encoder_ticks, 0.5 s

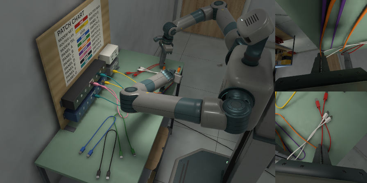R joints 101 71 -112 119 -95 71 -166, 518 -401 39, 11 7 -99, 56 -83 1, 4. L joints 81 2 -107 107 -131 22 31, 392 -314 39, -11 -83 -54, 99 -14 0, 4. Torso joints 633. Base. Camera 210 977 1054, 24 -70 -67, -94 -34 2
3200,2858,772,3398,970,2853,154,4,2967,2067,826,3270,555,2294,2399,4,633,0,0,2048

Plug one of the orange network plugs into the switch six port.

3174,2828,770,3407,939,2832,238,0,2967,2067,826,3270,554,2294,2399,0,633,0,0,2048
